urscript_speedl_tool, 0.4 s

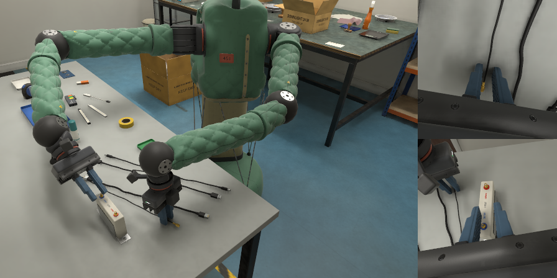R -284 582 570, 63 61 -48, -61 0 -80, 22. L -105 676 571, 6 100 -4, 52 0 85, 17. Camera 689, 1 57 82, 100 -2 0

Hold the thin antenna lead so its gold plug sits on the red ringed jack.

speedl(in_tool([0.000, 0.000, 0.000, 0.00, 0.00, 0.00]), a=5) # right
rq_move(204) # right
speedl(in_tool([-0.002, -0.001, 0.000, 0.00, 0.01, 0.00]), a=5) # left
rq_move(222) # left
